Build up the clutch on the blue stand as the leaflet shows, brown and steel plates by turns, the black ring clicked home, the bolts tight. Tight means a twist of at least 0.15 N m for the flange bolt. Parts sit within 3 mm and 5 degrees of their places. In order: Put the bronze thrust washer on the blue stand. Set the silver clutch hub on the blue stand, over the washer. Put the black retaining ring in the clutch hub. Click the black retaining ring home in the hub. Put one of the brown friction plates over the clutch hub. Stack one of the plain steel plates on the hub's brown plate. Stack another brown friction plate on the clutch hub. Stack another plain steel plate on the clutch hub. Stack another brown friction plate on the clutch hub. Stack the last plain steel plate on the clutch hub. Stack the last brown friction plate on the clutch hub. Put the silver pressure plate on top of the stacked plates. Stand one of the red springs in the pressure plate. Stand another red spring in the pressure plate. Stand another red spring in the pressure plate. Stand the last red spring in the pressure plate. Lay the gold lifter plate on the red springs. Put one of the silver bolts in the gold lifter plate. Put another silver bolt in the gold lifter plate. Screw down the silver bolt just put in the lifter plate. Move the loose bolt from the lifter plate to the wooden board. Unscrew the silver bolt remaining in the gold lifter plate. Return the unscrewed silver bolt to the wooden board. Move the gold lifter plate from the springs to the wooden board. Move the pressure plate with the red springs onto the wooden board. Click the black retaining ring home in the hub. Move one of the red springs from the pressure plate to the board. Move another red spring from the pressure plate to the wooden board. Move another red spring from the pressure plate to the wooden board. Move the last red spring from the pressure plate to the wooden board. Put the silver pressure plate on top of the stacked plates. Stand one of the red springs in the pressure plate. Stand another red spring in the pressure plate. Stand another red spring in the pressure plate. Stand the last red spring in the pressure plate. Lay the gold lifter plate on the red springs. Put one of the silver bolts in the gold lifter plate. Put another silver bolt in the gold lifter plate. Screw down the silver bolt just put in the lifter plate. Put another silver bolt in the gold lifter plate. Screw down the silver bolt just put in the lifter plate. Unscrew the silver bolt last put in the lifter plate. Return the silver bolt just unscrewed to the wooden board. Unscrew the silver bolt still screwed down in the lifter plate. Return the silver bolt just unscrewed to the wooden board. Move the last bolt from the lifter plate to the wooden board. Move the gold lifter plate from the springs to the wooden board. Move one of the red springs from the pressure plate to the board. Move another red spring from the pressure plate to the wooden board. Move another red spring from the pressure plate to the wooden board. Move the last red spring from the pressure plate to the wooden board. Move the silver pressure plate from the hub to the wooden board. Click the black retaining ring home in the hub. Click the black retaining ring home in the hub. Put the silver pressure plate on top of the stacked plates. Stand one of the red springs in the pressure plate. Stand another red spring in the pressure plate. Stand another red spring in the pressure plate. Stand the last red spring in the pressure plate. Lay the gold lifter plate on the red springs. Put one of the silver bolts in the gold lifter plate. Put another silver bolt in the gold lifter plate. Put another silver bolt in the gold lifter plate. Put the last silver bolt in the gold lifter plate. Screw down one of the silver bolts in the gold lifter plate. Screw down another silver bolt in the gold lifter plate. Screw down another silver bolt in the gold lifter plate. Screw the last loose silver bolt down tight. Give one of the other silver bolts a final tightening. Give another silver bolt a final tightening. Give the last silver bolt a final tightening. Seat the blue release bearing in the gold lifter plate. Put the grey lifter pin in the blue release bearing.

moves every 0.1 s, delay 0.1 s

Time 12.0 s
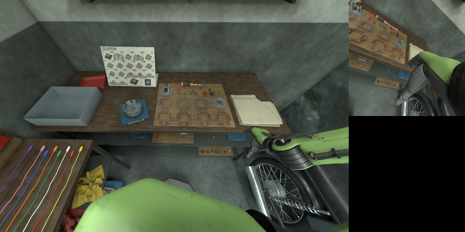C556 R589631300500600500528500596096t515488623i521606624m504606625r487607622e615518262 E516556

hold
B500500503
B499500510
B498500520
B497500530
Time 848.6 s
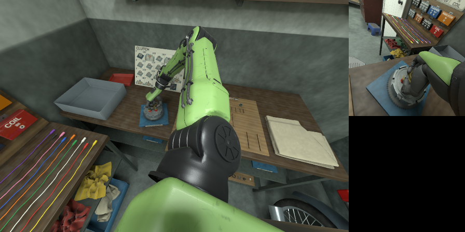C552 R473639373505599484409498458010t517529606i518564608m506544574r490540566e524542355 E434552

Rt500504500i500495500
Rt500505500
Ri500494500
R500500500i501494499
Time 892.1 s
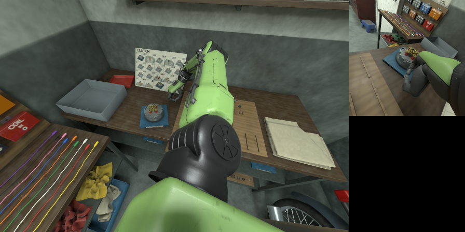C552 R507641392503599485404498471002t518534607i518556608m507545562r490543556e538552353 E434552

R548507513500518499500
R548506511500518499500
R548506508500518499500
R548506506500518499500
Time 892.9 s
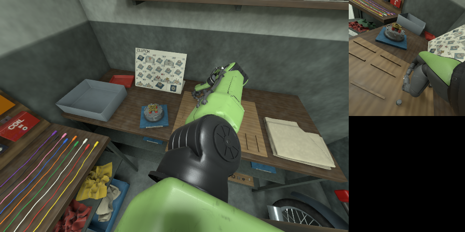C552 R548647400496599484404501526002t518534607i518556608m507545562r490543556e558566344 E434552

R538513497501517499500
R533513497502514498500
R524511497502511498500
R516509498501508499500
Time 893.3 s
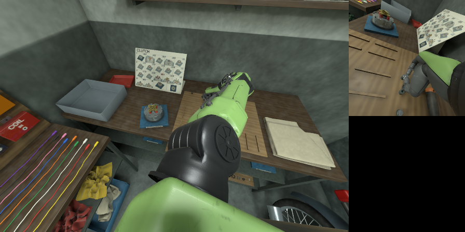C552 R565652399495599487413502549002t518534606i518556608m507545562r490543556e564573338 E434552

R510506499501505499500
R506503499501503499500
R503501499
hold
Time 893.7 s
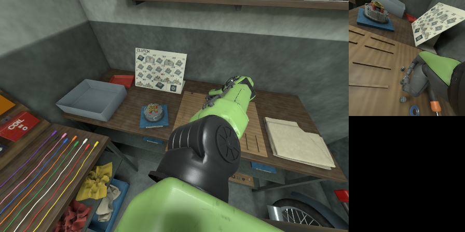C552 R570655398495599489418502557002t518534606i518556608m507545562r490543556e566575336 E434552

R500500500
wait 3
Rt499505497
hold
hold
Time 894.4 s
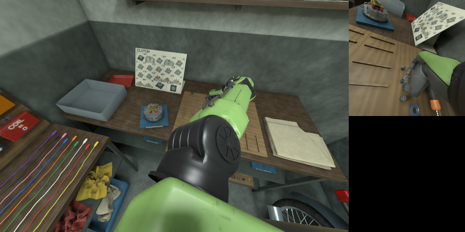C552 R571655398495599489418502557002t517534606i518556608m507545562r490543556e566575336 E434552

hold
R500499500500501500500
hold
hold
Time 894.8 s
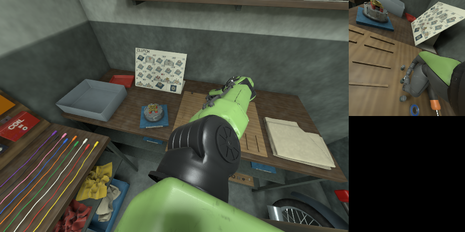C552 R571655398495599489418502557002t516534606i518556608m507545562r490543556e566575336 E434552

hold
R500500500
R500501500
R500502500
R500503499e500503500
R500504500e500504500
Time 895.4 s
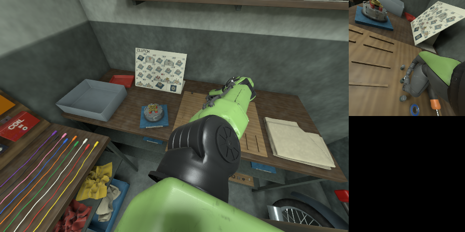C552 R571655398495599489418502558002t516534606i518556608m507545562r490543556e566575336 E434552

R500504500e500504501
R500502500e500503500
R500502500e500502500
hold
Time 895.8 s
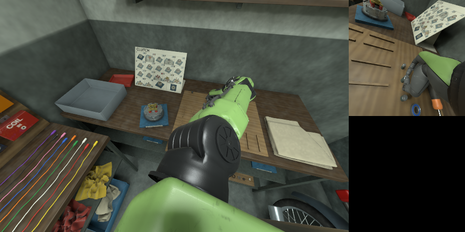C552 R571655398495599489418502558002t516534606i518556608m507545562r490543556e566575336 E434552

R499501500
hold
hold
hold
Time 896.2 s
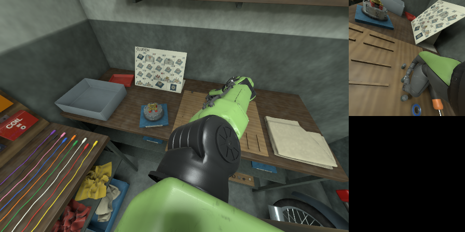C552 R571655398495599489418502558002t516534606i518556608m507545562r490543556e566575336 E434552

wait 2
R500500500
R500501500
R500502500
R500503500e500503500
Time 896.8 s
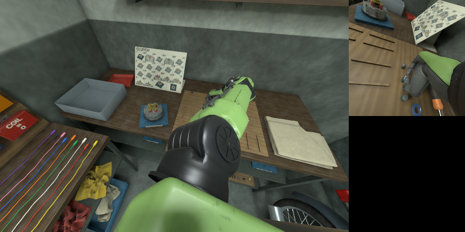C552 R571655398495599489418502558002t516534606i518556608m507545562r490543556e566575336 E434552

R500504500e500505501
R500504500e500504501
R500503500e500503500
hold
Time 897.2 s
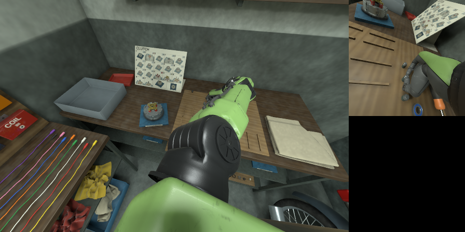C552 R571655398495599489418502558002t516534606i518556608m507545562r490543556e566575336 E434552

hold
R499500500
hold
hold
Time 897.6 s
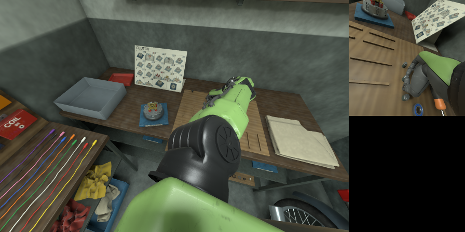C552 R571655398495599489418502558002t516534606i518556608m507545562r490543556e566575336 E434552

Rt501504498i501496499
R500500500t500501499i500499499
Rt500499500i500501500
Rt500497500i500503499
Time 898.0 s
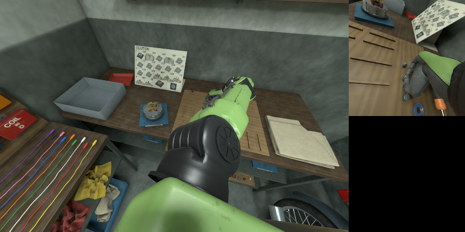C552 R571655398495599489418502558002t516534606i519556609m507545562r490543556e566575336 E434552

Rt500496501i500504500
Rt500495500i499506500m500500501
Ri499506500m500499505r500498505
Rt501499500m500499506r500499505
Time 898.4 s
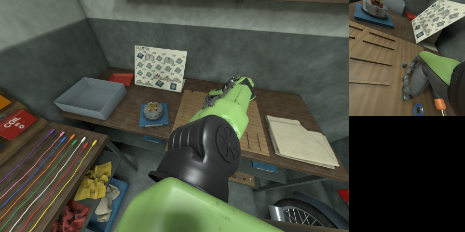C552 R571655398495599489418502558008t516530607i518561608m507545563r490543556e566575336 E434552

Rt501500500m500500506r500499506
Rm500500506r500499505
Rm500499505r500499505
Rm500499504
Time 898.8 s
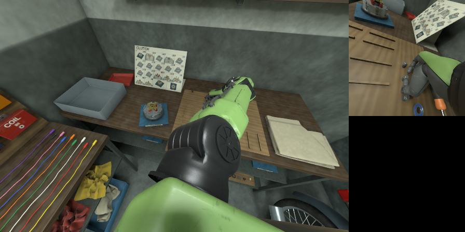C552 R571655398495599489418502558011t517529606i518565608m507544570r490541563e566575336 E434552

hold
hold
R500499500
R500494500e500494500
R500486500e500486500
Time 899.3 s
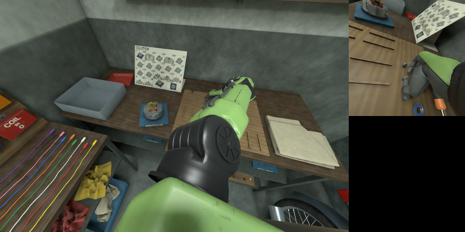C552 R571655398495599489418502558010t517529606i518565608m507543574r490540566e566575336 E434552

R499479499e500480500
R499477499e500477500
R499480499e500479500
R500487499e500486500
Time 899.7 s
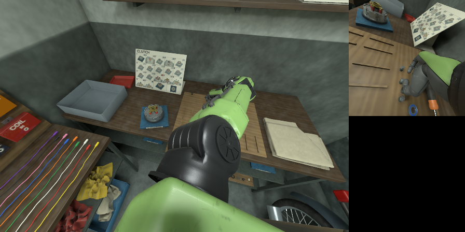C552 R571655399495599489418502558010t517529606i518565608m507543574r490540566e566575336 E434552

hold
hold
hold
hold
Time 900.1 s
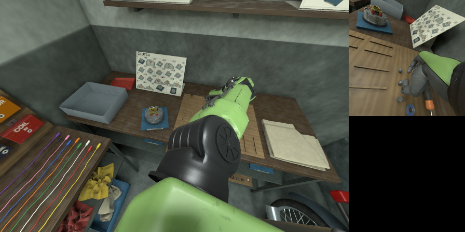C552 R571655398495599489418502558010t517529606i518565608m507543574r490540566e566575336 E434552

hold
R488501502500497500500t499493501i499507500
R474502505500494500500t498489502i498512500
R461502507500491501500t498490502
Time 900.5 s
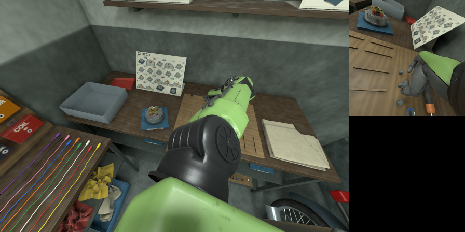C552 R567656399495599489417502555016t517525607i517569608m507543574r490540566e565575336 E434552

R453501507501490501500t499494499
R449500506501489501500
R448499504501489501500t501499499
R447498502501489501500
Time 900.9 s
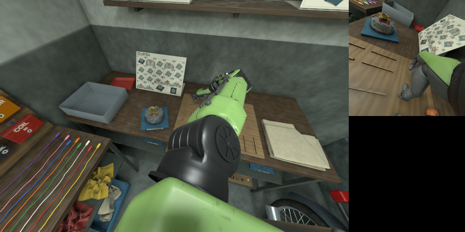C552 R547656402496599489409501542028t515517607i516577608m507543574r490540566e561570341 E434552

R446497500501489500500
R447495498502489500500
R447494497502490501500
R447493495502490501500
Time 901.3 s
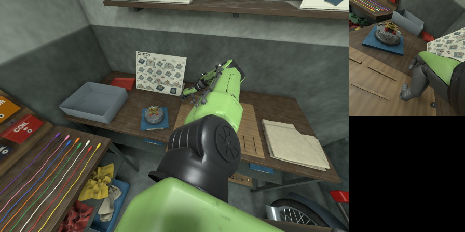C552 R524655401497600490404500526028t516517607i516577608m507543574r490540566e554564346 E434552

R448491492502490501500
R449490490502491501500
R449489489502491500500
R450488486502491500500
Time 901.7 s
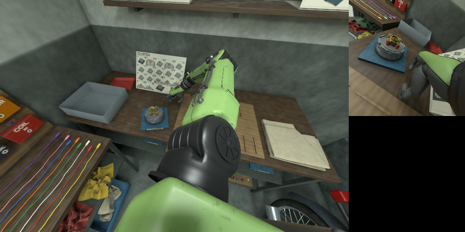C552 R501651398498600493401499512028t516517607i516577608m507543574r490540566e546557350 E434552

R450488484502491500500
R452488481503491500500
R454488478503490500500
R460490475502491500500
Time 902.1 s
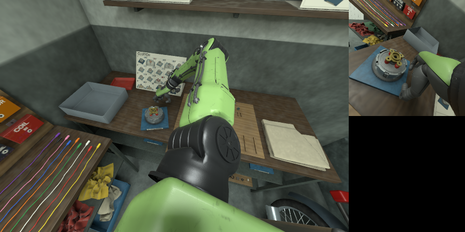C552 R480646391500600497400499498028t516517607i516577608m507543574r490540566e536549354 E434552

R467494473502491500500
R480500475502492500500
R490503480501494500500
R497504487
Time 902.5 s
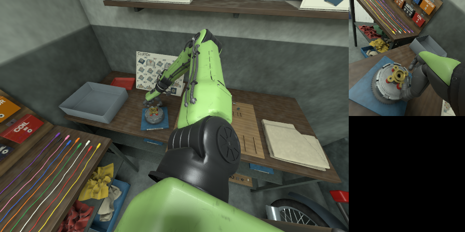C552 R468645380501600500401501486028t516517607i516577608m507543574r490540566e529544355 E434552

R500503492500498501500
R500502496
hold
hold
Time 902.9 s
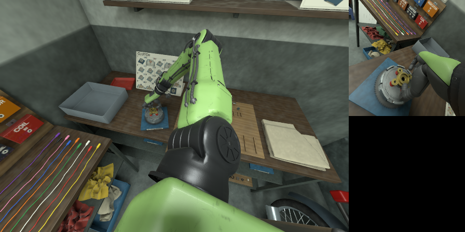C552 R467646377500600500401500483028t516517607i516577608m507543574r490540566e529544355 E434552

R500500500
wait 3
Rt500499500i500501499
R500500500
Ri500501500
hold
hold
R500503500
R500508500e499508500
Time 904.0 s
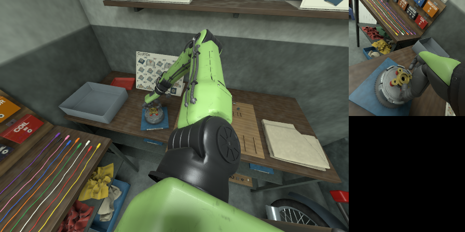C552 R468646377500600500401500483030t516516607i516578608m507543574r490540566e529544355 E434552

R500513500e499513500
R500514500e499513500
R500509500e499509500
hold
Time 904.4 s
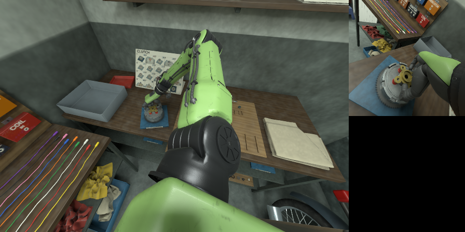C552 R468646377500600500401500483030t516516607i516578608m507543574r490540566e529543355 E434552

hold
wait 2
Rt500502500i500499500
Rt500505500i500495500
hold
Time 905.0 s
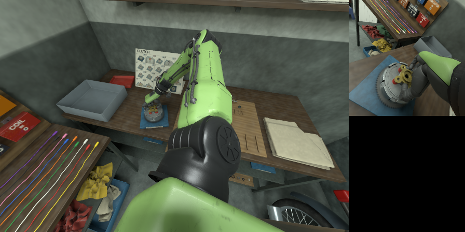C552 R468646377500600500401500483030t516516607i516578608m507543574r490540566e529544355 E434552

Rt501505500i501495500
Ri500499500
Rt500500499i500498499
Rt500502498i501496498m500500497r500500497
Rt500502499
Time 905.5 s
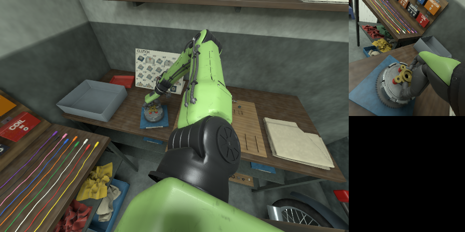C552 R468646377500600500401500483023t517520607i516574608m507543574r490540566e529544355 E434552

Ri501496499m500500497r500500497
Rt500504500m500500497r500500497
Rt500505499i500495499m500500497
Rm500500497r500500497
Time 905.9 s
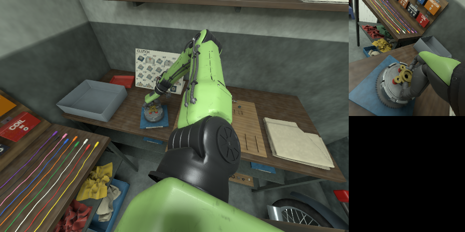C552 R468646377500600500401500483023t516520606i517573607m507544570r490541562e529544355 E434552

R500498500m500500497r500501497
R500492500e499492500
R500488500m500500497r500501497e499487500
R500489499e499489500
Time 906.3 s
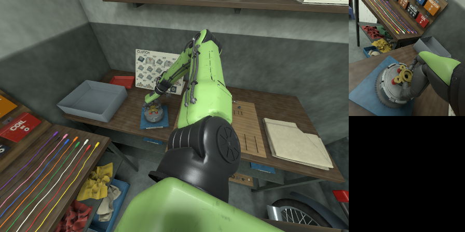C552 R468646377500600500401500483023t516520607i516573607m507544566r490541558e529545354 E434552

hold
Rm500501498r500501499
hold
hold
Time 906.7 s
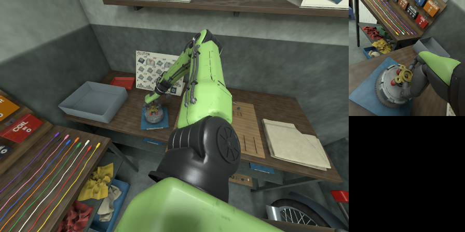C552 R468646377500600500401500483023t516520607i516573607m507544564r490542556e529544355 E434552

hold
hold
hold
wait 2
R502496510499503500500
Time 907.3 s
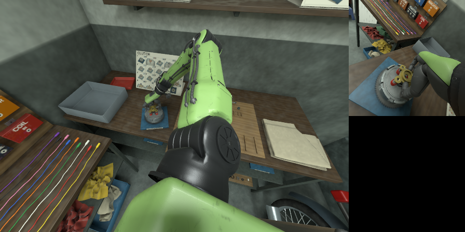C552 R468646377500600500401500483023t516520607i516573607m507545563r490543556e529544355 E434552

R507492522498508500500
R516494532497512501500
R525499536498515501500
R533506535499517500500
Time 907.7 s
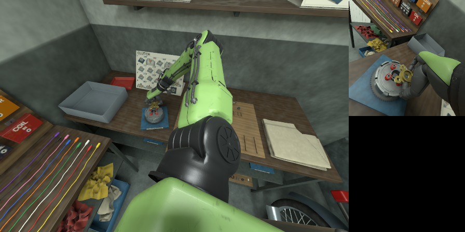C552 R471644386499600497400499493023t516520607i516573607m507545563r490543556e531545355 E434552

R538511531500518499500
R541515526501518499500
R543516523501517499500
R544516520501517499500
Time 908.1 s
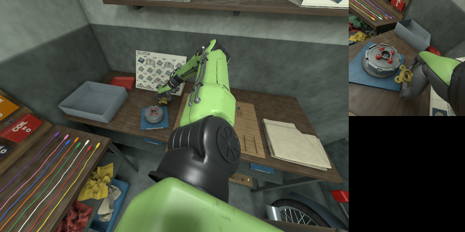C552 R487648399499600496402499519023t516520607i516573607m507545563r490543556e539551353 E434552

R545516518501517499500
R546515516501517499500
R547514514501517499500
R547514512501517499500
